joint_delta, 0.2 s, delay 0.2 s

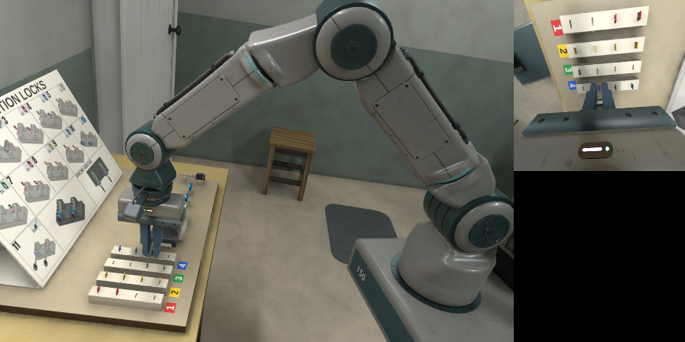R joints 4 42 -14 95 13 45 -102, 592 -137 880, 0 0 -100, 98 -21 0, 9. Torso joints 519. Base. Camera 572 464 1390, -23 -85 -47, -97 19 14

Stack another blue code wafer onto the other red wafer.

R499494499500498506501491 B500500500
